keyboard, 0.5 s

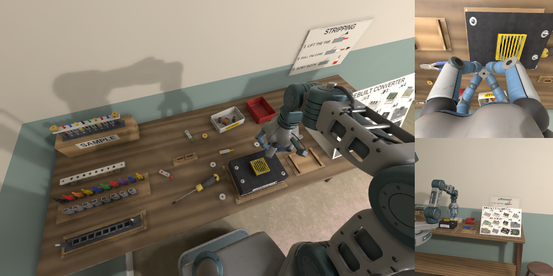R 237 556 305, 0 100 0, -90 0 44, 18, tips 0 -18 155, 18 0 155, 0 18 155, -18 0 155. Base. Head 70 58. Camera 696, 0 85 53, 100 0 0

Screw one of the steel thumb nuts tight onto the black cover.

> d33 r1 s52 q55 x15
